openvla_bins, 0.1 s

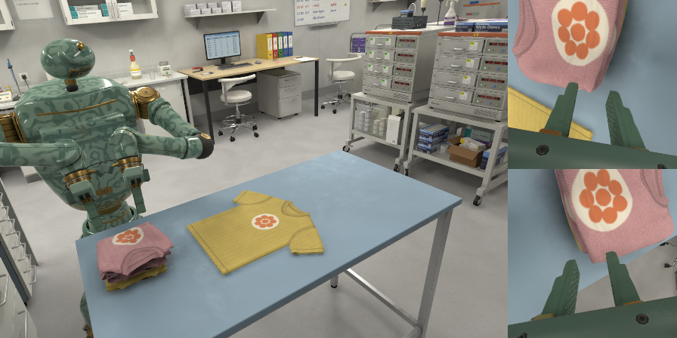R -437 153 933, 40 92 1, 36 -15 -92, 31. L -334 119 984, 25 97 -5, -40 15 90, 32. Base. Camera 606, -7 -90 -43

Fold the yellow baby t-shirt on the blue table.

128 123 126 133 126 130 82 127 123 127 133 126 131 82 128 128 128
